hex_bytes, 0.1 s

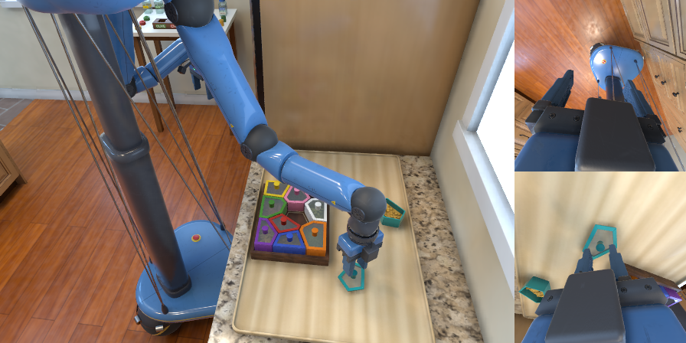R 199 821 546, 0 100 0, -89 0 -45, 33. L -264 795 1391, 0 100 0, 61 0 -79, 94. Base. Camera 882, -4 67 74, 100 5 0

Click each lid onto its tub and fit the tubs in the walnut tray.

803800858800800800A60800800800800800800000800800800
